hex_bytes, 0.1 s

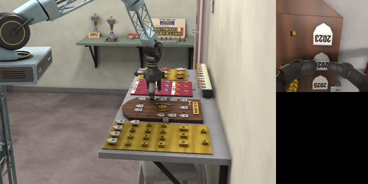R 78 624 1847, 1 100 5, 12 -5 99, 20, tips 0 -23 158, 30 125 157, 0 20 160, -30 120 161. Base. Camera 651, 0 30 95, 100 0 0

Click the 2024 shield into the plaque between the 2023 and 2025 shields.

7FF802809800800800DBB8008008008008077EA8007D080D80080A7E8800800800
